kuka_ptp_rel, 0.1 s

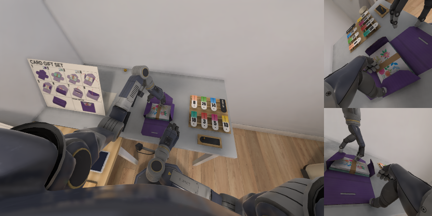R joints -29 -6 -46 96 -72 -88 101, 336 23 37, 54 3 -84, 79 -37 49, 67, tips 11 2 124, 20 85 125, 4 84 126, -12 86 121, -27 87 109. L joints 16 40 -31 70 43 -97 -70, 513 133 42, 0 23 -97, -3 97 23, 61, tips 15 -9 124, 20 -85 125, 4 -84 125, -12 -86 122, -27 -87 109. Torso joints 556. Base. Head 10 57. Camera 100 13 644, 53 9 -84, 17 -98 0

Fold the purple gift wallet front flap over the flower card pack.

R: PTP_REL {A1 -0.19, A2 3.07, A3 -0.29, A4 -1.24, A5 2.88, A6 -3.64, A7 0.62}
R: GRIP(52.1)
R: SET_thumb({thumb_x 1.4, thumb_y 1.1, thumb_z 0.4})
L: PTP_REL {A1 0.03, A2 -0.06, A3 -0.01, A4 0.14, A5 -0.02, A6 -0.05, A7 0.04}
L: GRIP(62.6)
